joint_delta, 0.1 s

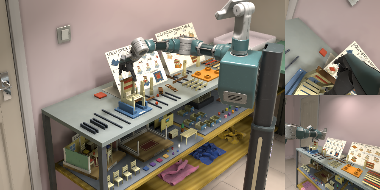R joints 85 21 -77 88 45 -105 76, 627 -46 188, -4 -14 -99, 92 -38 2, 70, tips 15 -12 123, 15 103 125, 6 43 74, -10 40 66, -22 39 60. Torso joints 660. Base. Camera -211 1771 1037, 34 -83 -43, -92 -38 1

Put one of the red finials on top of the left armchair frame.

R501511505520502493505481t500517502i500490501m500500500r500500500l500500499 B500500500
